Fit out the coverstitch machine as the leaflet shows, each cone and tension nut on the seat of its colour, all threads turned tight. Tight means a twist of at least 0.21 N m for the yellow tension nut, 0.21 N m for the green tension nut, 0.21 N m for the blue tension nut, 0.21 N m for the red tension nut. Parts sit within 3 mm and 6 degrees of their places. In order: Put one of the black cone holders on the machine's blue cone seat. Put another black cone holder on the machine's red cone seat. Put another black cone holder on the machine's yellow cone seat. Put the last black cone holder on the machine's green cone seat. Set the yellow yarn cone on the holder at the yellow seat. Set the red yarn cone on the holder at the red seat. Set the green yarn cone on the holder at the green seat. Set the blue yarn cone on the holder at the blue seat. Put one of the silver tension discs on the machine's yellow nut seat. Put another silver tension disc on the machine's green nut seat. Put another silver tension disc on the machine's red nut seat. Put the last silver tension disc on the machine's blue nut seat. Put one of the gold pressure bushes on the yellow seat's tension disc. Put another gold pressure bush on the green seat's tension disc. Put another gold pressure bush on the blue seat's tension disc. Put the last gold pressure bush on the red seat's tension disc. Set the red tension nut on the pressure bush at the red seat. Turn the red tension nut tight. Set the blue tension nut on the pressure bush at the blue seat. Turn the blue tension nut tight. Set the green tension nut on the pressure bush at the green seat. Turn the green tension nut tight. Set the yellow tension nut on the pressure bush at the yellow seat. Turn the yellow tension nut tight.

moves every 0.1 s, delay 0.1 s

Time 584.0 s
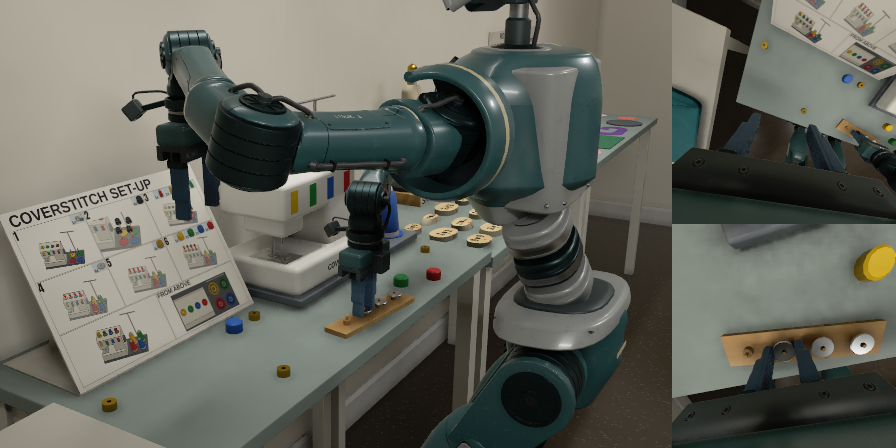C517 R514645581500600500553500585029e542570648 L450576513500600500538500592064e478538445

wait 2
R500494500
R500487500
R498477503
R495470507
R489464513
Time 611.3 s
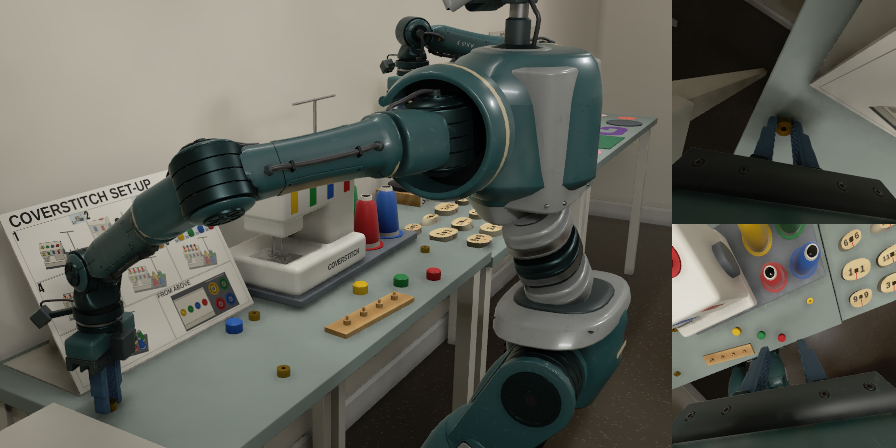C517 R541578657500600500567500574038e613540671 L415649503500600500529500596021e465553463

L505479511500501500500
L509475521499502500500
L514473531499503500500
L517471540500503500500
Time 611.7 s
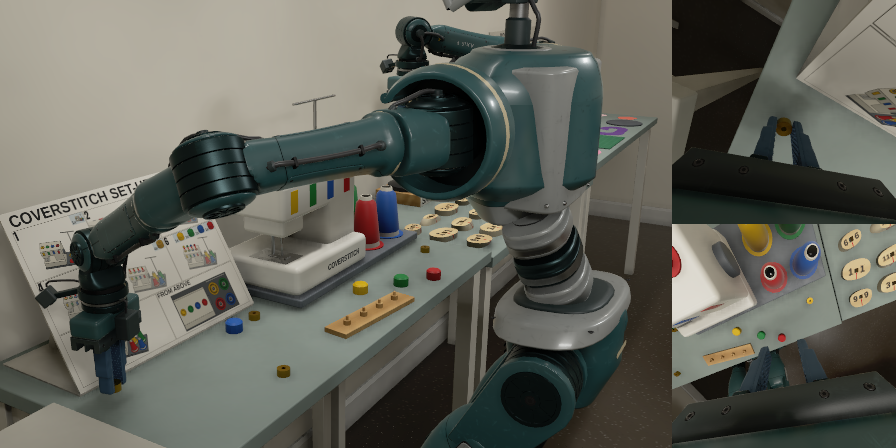C517 R541578657500600500567500574038e613540671 L417641508500600500531500595021e465550462

L519472543500503499500
L520472544500503499500
L519472543500503500500e491488520
L519472543500503500500e491485522
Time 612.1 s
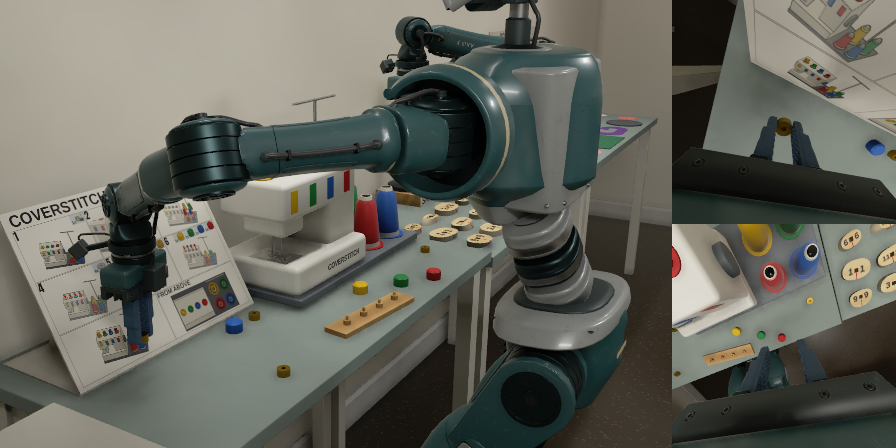C517 R541578657500600500567500574038e613540671 L426628528500600500535500594021e462545468

L519472544500503500500
L519472543500503499500
L518472544500503499500
L518472543500503500500
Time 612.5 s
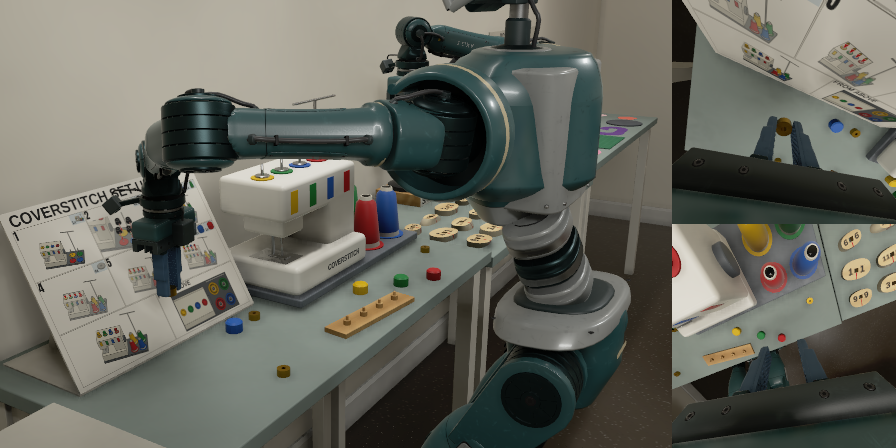C517 R541578657500600500567500574038e613540671 L434616546500600500539500592021e458539480

L518472543500503500500
L518472543500503500500
L518472543500503500500
L518473543500503500500e500484538
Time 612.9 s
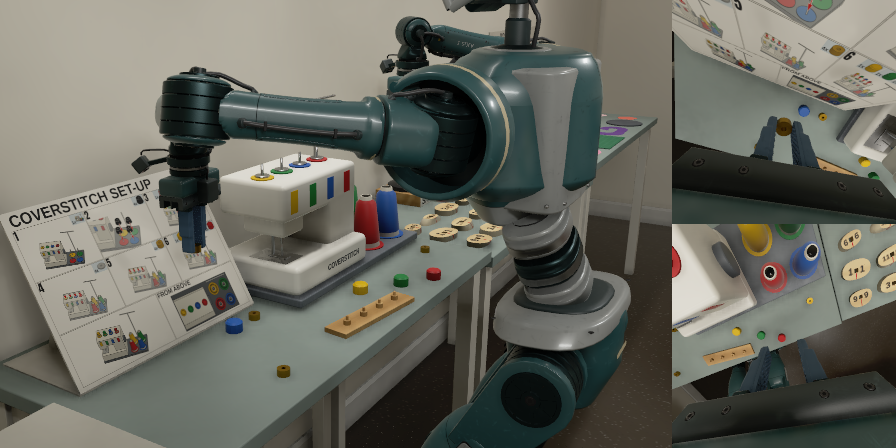C517 R541578657500600500567500574038e613540671 L442604565500600500543500590021e456535494

L518472543500503500500
L518472544500503500500
L518472545500503501500
L518472544500503501500
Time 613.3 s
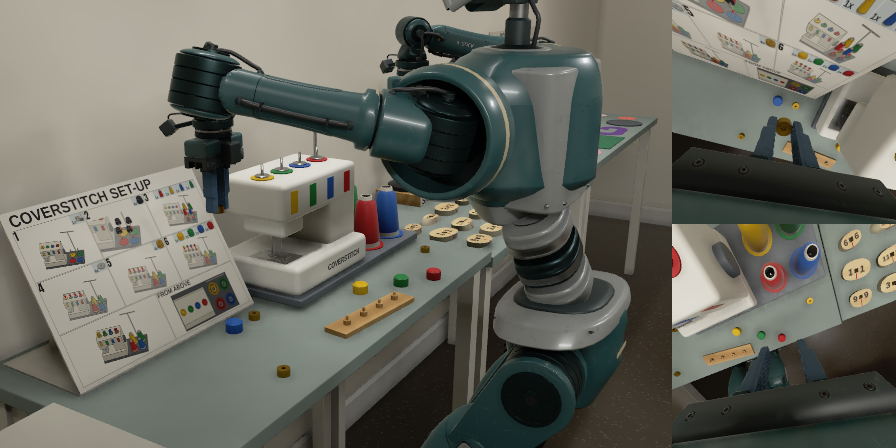C517 R541578657500600500567500574038e613540671 L450592583500600499547500588021e458528511

L518471544500503500500
L518472543501503500500
L518473543501503500500
L517474542
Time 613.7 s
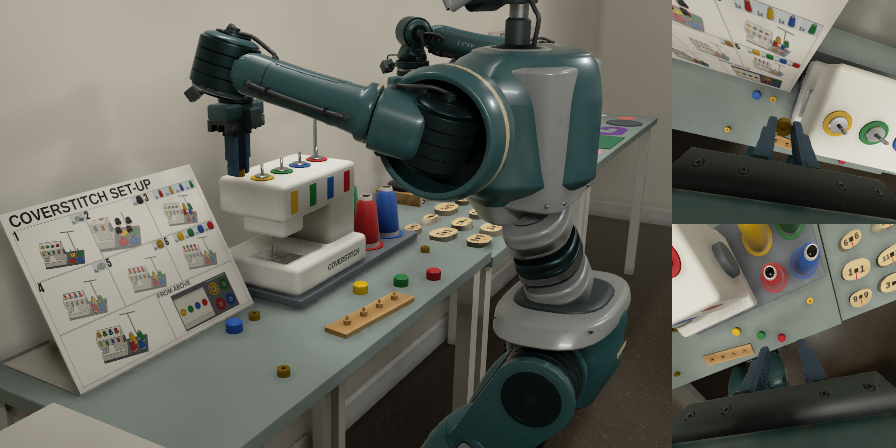C517 R541578657500600500567500574038e613540671 L458580602500600500551500586021e465524529

L514484536500502501500
L511496528500502501500
L506507515
L502512505e502502504
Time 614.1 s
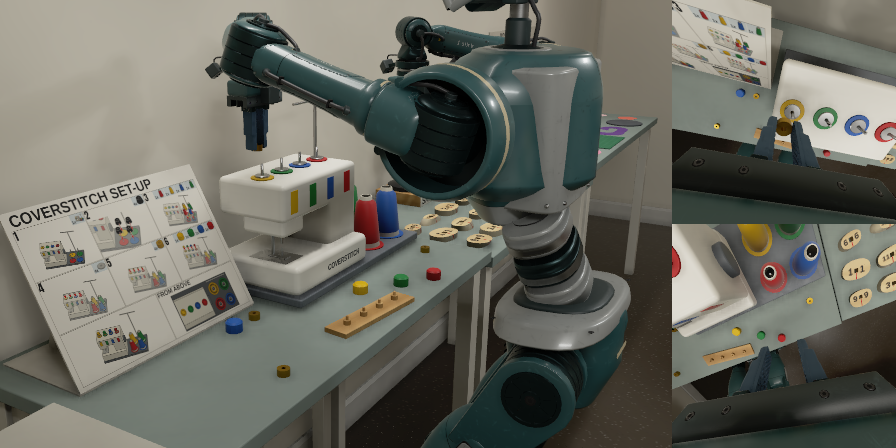C517 R541578657500600500567500574038e613540671 L463575615500600499553501585021e471524540

L500509500
L500503500
hold
hold
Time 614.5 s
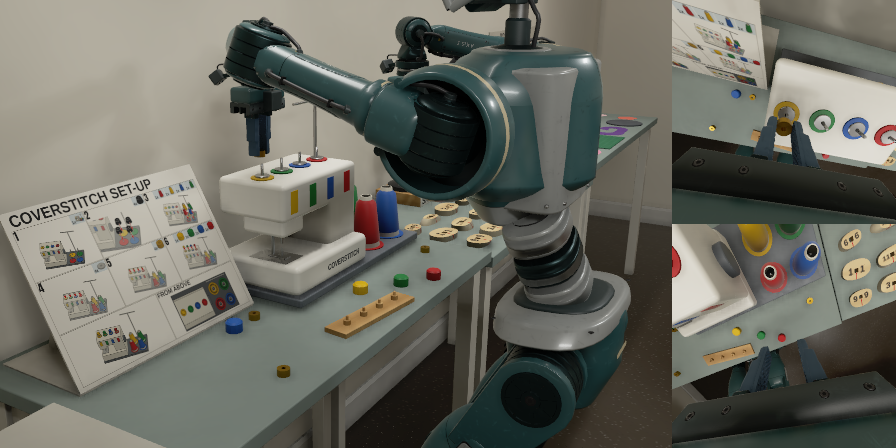C517 R541578657500600500567500574038e613540671 L464578616500600500553500585021e471524541

hold
hold
L499500499
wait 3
L502501501
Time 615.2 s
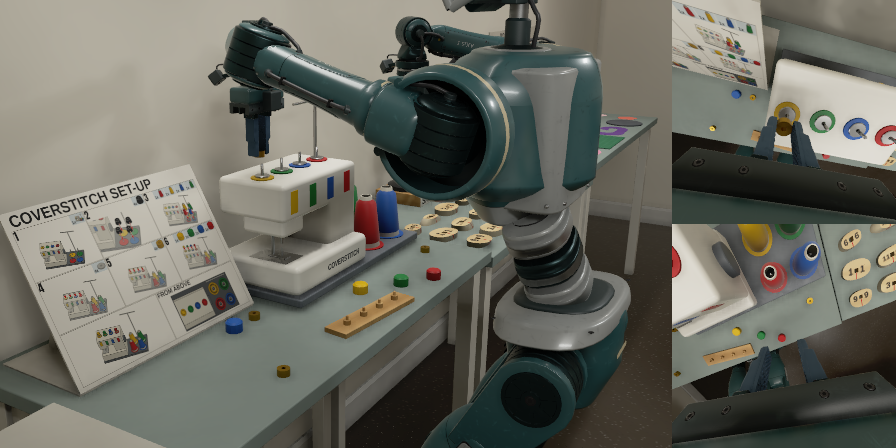C517 R541578657500600500567500574038e613540671 L464578616500600500553500585021e471524541

L504503501
L505503502
L504503502
L502505501
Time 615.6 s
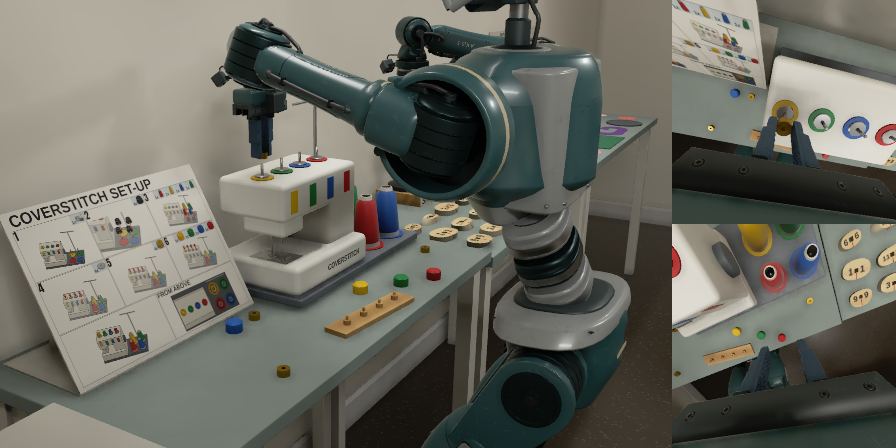C517 R541578657500600500567500574038e613540671 L465579617500600500553500585021e471525542

L500507500
L498507500
L498506501
L499505501
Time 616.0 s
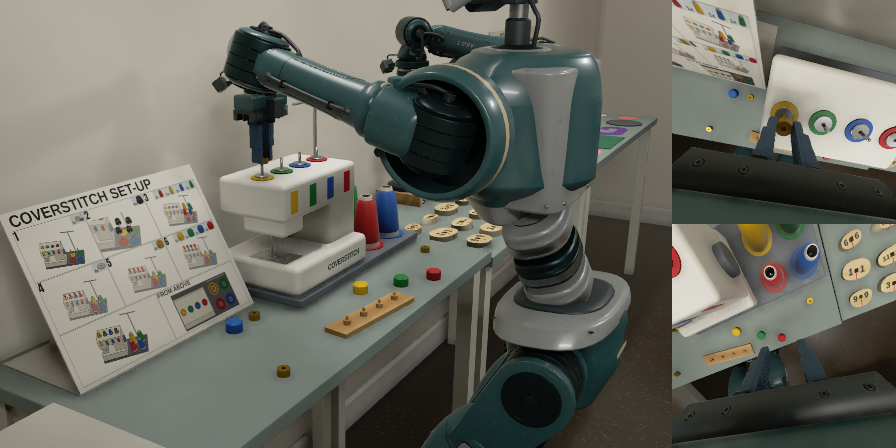C517 R541578657500600500567500574038e613540671 L465582617500600500553501585021e471526542

L501505500
hold
hold
hold
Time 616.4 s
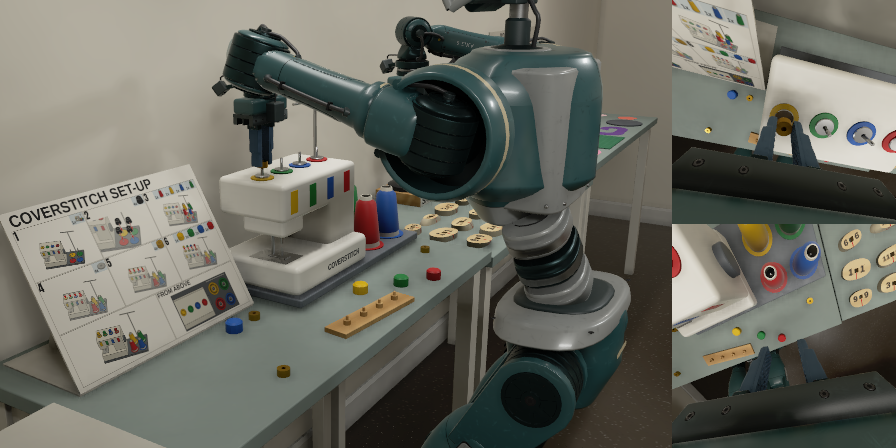C517 R541578657500600500567500574038e613540671 L465583617499600500553501585021e471527542

hold
L500504500
L500508500
L500510500
L501509500500500500510
L501505500500500500509
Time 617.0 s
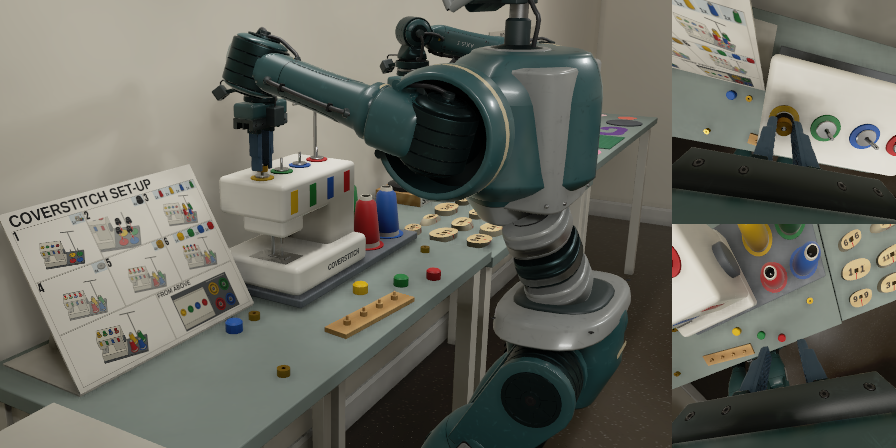C517 R541578657500600500567500574038e613540671 L465586617500600500553501585021e470529542

hold
L499500500
hold
hold
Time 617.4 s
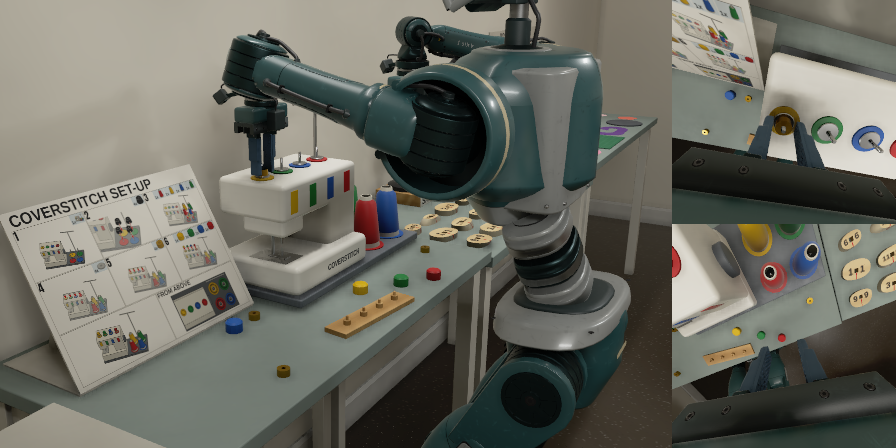C517 R541578657500600500567500574038e613540671 L465587617500600500553501585030e470529542

L500500500
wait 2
L500494500
L500486500500500500506
L500472499
L498466494
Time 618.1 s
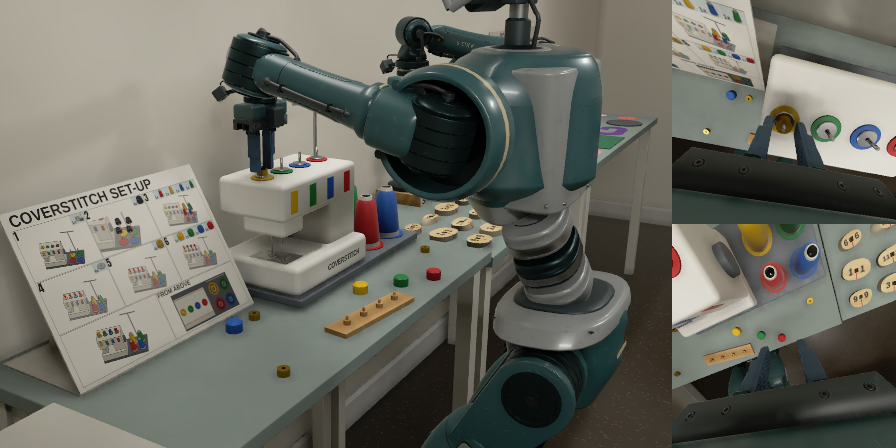C517 R541578657500600500567500574038e613540671 L465583617500600500553501585036e471526542

L491481480
L484504466
L481522460
L482530461500500499500
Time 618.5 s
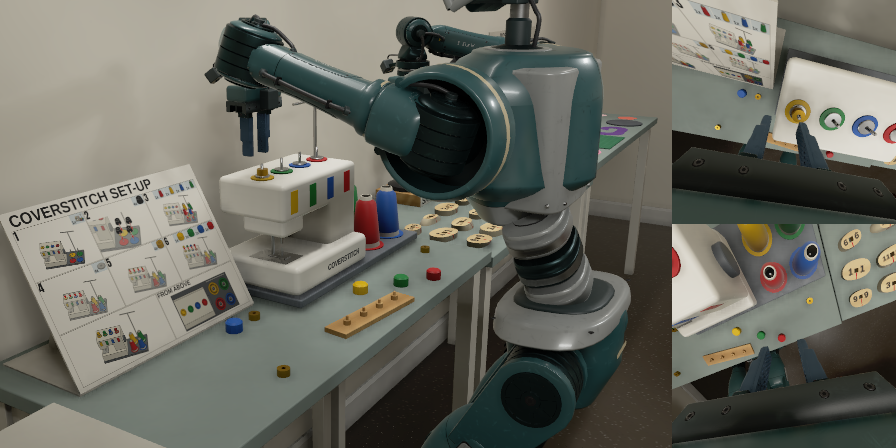C517 R541578657500600500567500574038e613540671 L460578607499600500553500585036e465525530

L482533461
L482533461e486512464
L482533461e489511464
L483533462e491513466
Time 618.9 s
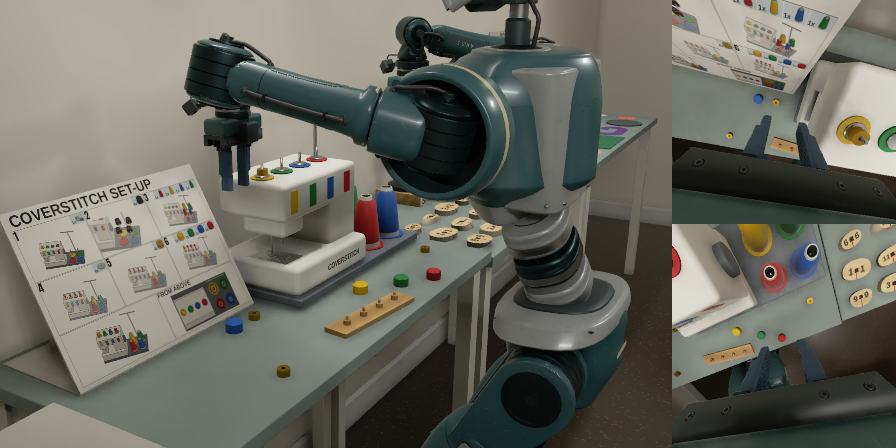C517 R541578657500600500567500574038e613540671 L452592591500600500553500585036e458530514

L482533462e493515466
L482532462e495515467
L482533461e497514467
L482532461
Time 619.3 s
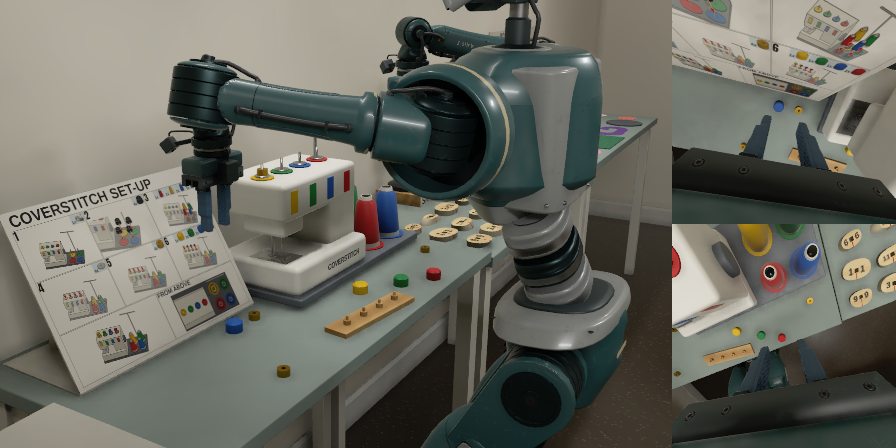C517 R541578657500600500567500574038e613540671 L445606574499600500553500585036e456536499

L483531464
L485531468500500499500
L488529475
L491528482
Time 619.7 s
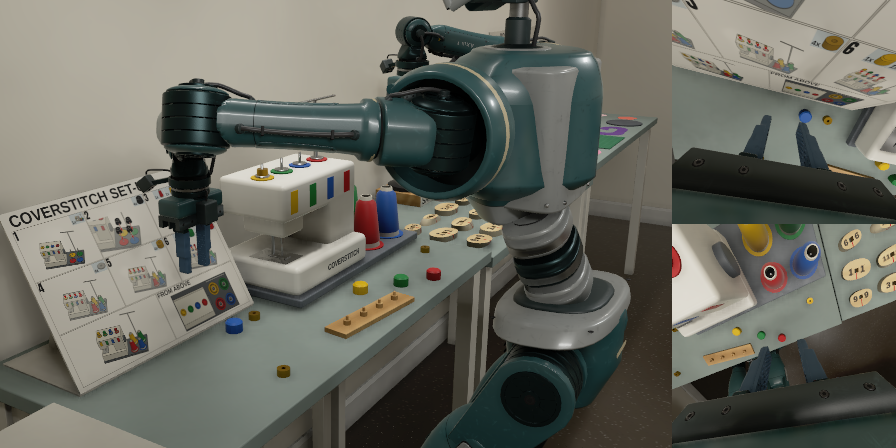C517 R541578657500600500567500574038e613540671 L438620560500600500553500585036e456543489

L495528489
L497528494
L498523497
L499517500
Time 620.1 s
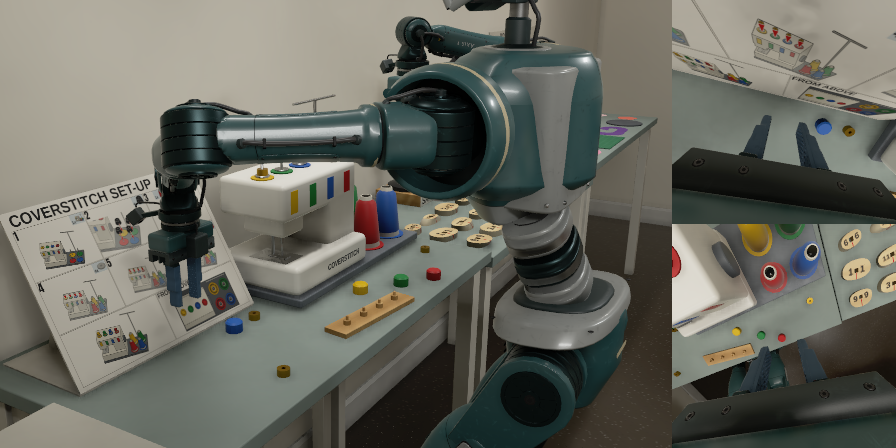C517 R541578657500600500567500574038e613540671 L435631555500600499553500585036e456548489

L500509501
hold
hold
hold
B499497500
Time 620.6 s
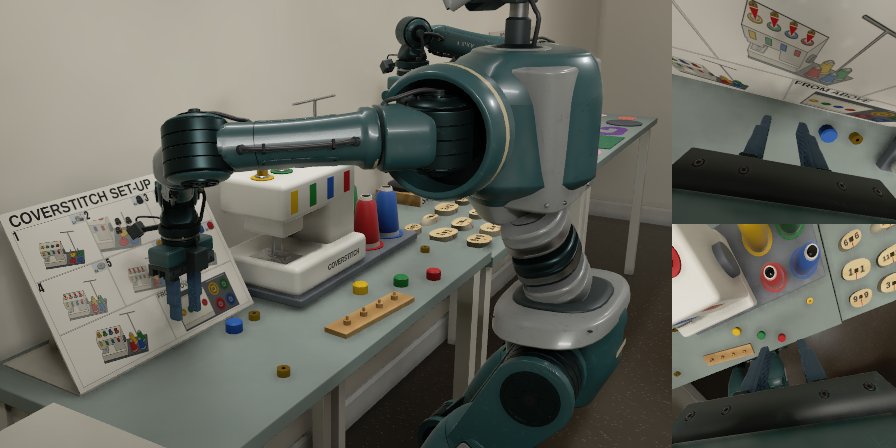C517 R541578657500600500567500574038e613540671 L435635555500600500553500584036e456549490

B498491500
B497484500
B496477500
L500500500 B495472500
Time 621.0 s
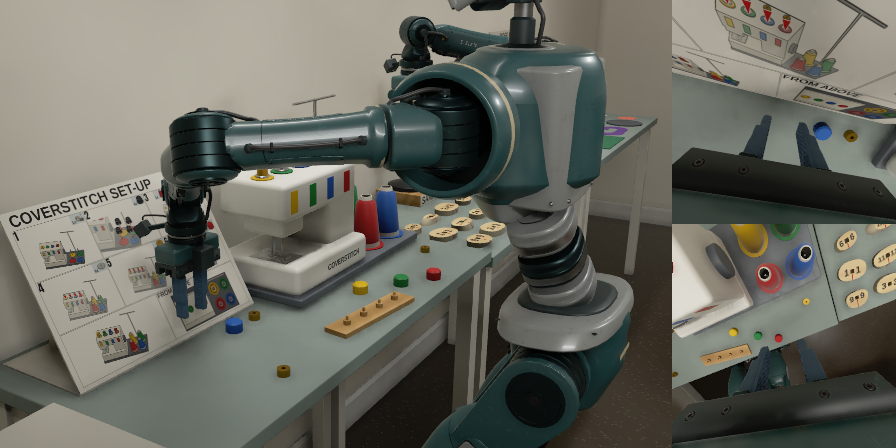C517 R545578661500600500567500574038e617540676 L439635560500600500553500585036e460549494

B494469500
B493466500
B493465500
B493465500
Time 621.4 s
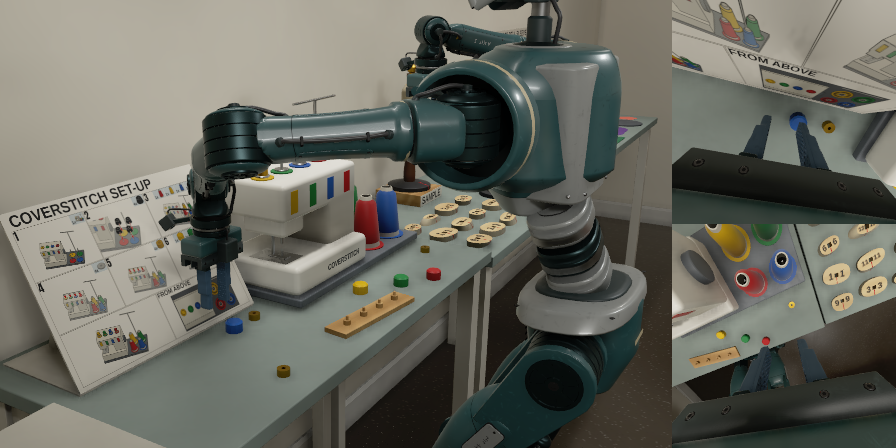C517 R555578671500600500567500574038e627540686 L449635570500600500553500585036e470549504

B494467500
B494470500
B495474500
B496480500
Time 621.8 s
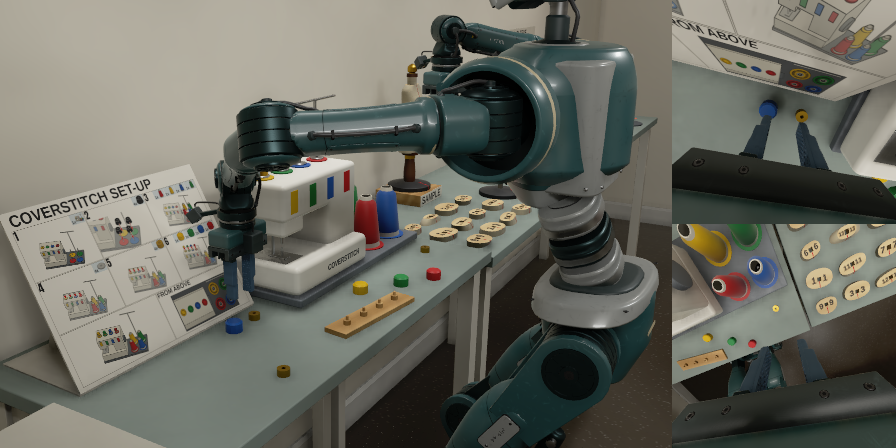C517 R564578681500600500567500574038e636540695 L458635580500600499553500585036e479549514

B498486500
B499493500
hold
hold
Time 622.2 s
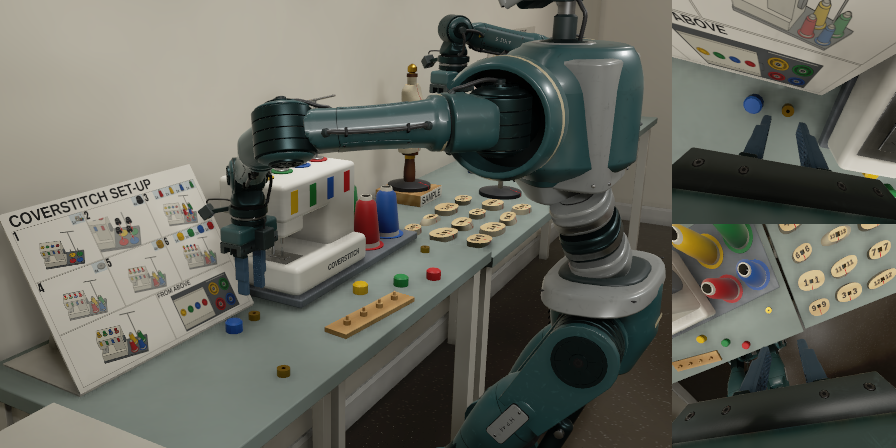C517 R567578684500600500567500574038e639540698 L461635583500600499553501585036e482549517

hold
hold
hold
L500503500
L501508501
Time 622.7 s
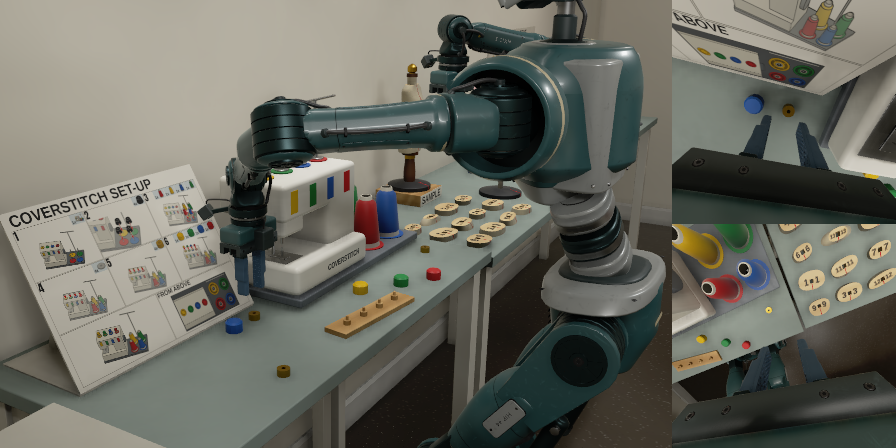C517 R567578684500600500567500574038e639540698 L461635582500600500553500585036e481549517

L502514503
L503517503
L502515502
L501510501
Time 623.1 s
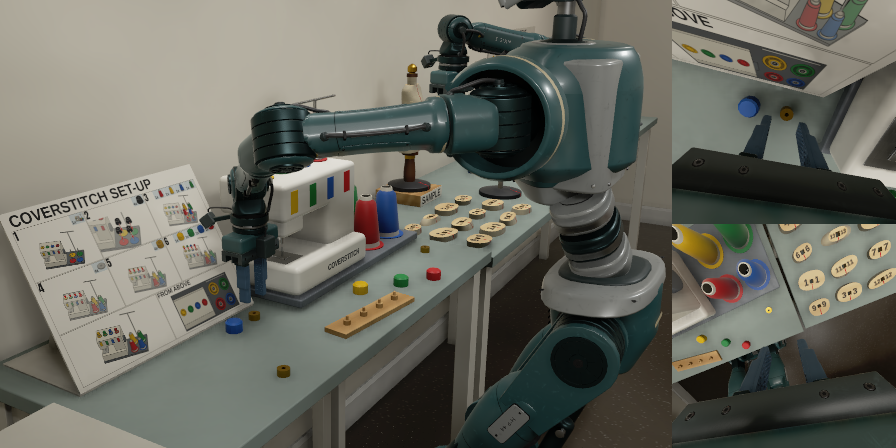C517 R567578684500600500567500574038e639540698 L462641583500600499553500585036e481552519

L500505501
hold
hold
hold
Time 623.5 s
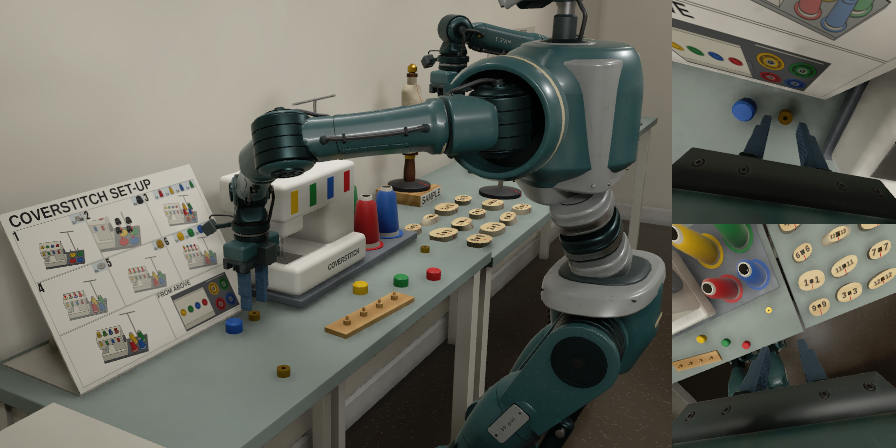C517 R567578684500600500567500574038e639540698 L462643584500600499553500585036e481553519

L500506501501500500495
L500513502
L500516501
L499514501
L500509501
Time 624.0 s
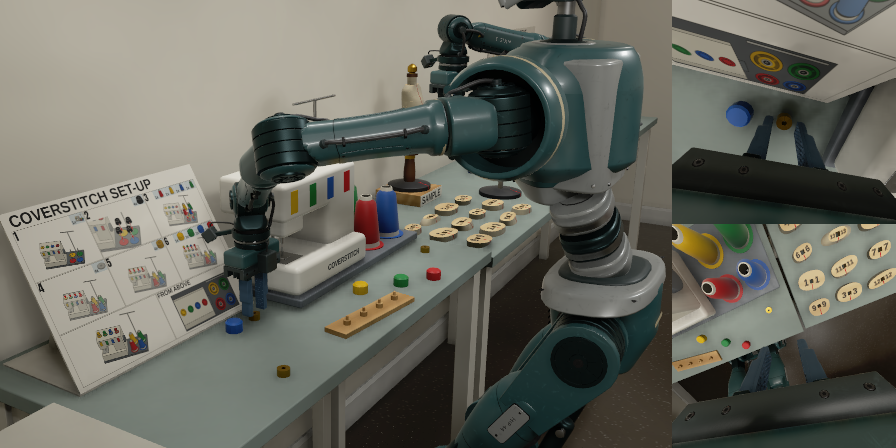C517 R567578684500600500567500574038e639540698 L462648584500600500553500585031e482556521

hold
hold
L500500500500500500493
hold
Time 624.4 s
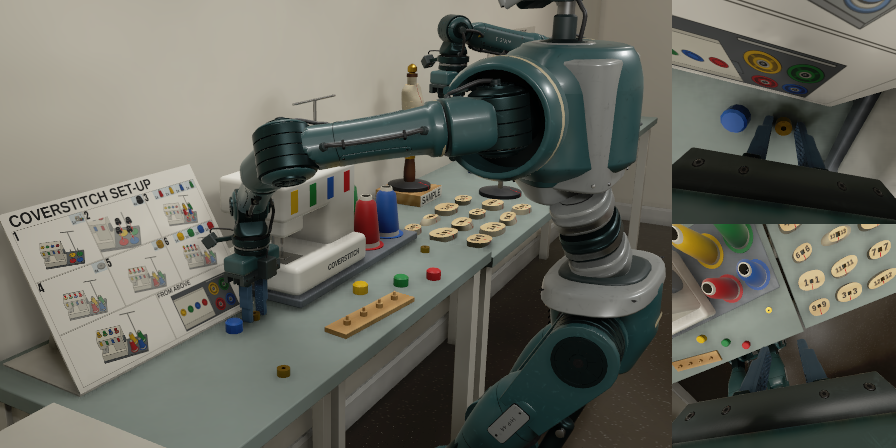C517 R567578684500600500567500574038e639540698 L462649584500600500554500584031e482557521

hold
L500500500500500500493
hold
hold
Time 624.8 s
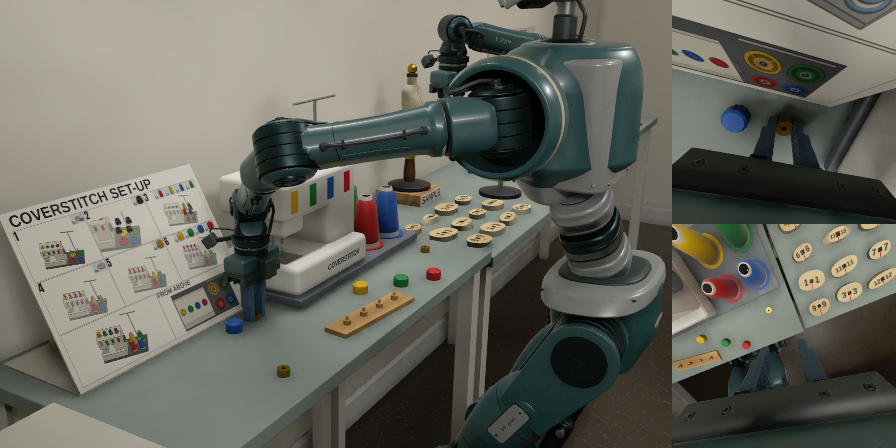C517 R567578684500600500567500574038e639540698 L462649584500600500553500585021e482557521

L500500500500500500493
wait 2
L500494500
L500486500
L500472500
L501461500
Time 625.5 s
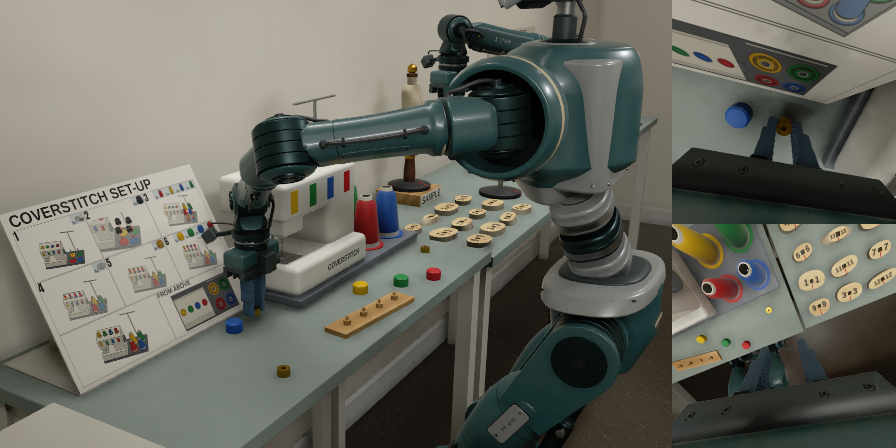C517 R567578684500600500567500574038e639540698 L462643584500600500554500584021e482554520

L500452500
Re500500500 L500449499e501474490
L500448499
L501448500
